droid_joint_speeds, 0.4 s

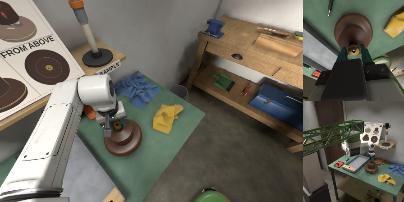R joints -68 75 96 100 -74 -87 -15, 759 117 167, 1 0 -100, -31 -95 0, 43. Torso joints 520. Base. Head -40 53. Camera 499 148 632, 46 -38 -80, -64 -77 0

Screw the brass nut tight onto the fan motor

[-0.03, -0.20, -0.18, 0.00, 0.15, -0.19, -1.86, 0.54, 0.001, 0.000, 0.000, 0.000, 0.00, 0.00]
